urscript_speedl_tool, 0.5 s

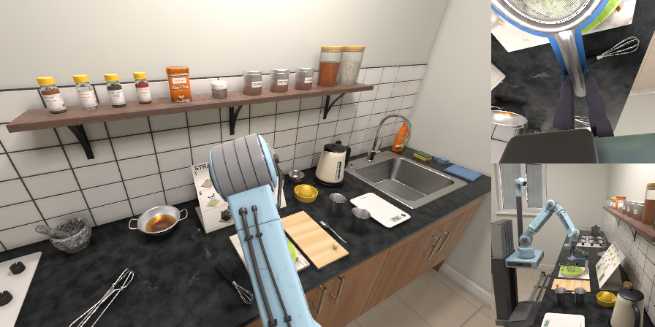R 9 578 554, -18 98 -8, 44 1 -90, 13. Base. Camera 731, 0 48 88, 100 0 0

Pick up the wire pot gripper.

speedl(in_tool([0.001, 0.000, 0.001, 0.00, 0.00, 0.00]), a=5)
rq_move(154)
set_base([0.000, 0.000, 0.000])
